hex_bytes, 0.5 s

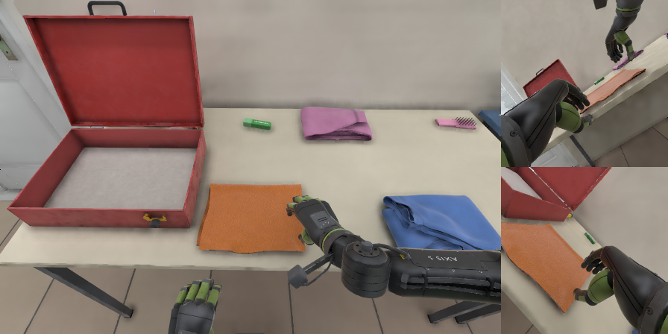R 113 532 292, -10 93 35, -30 -36 88, 46, tips 15 16 124, 21 77 125, 4 77 125, -13 78 122, -28 80 109. L -78 569 141, 13 69 71, -11 72 -68, 18, tips 15 -31 124, 21 -63 125, 4 -63 125, -13 -64 122, -28 -66 109. Base. Head 0 48. Camera 613, 0 74 67, 100 0 0

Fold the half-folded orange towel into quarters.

6F79C4839AA18C552184E8008008008008008008008008008008008008008008008017FE804800800800D04800800800800800800800800800800800800800800800800800800800800
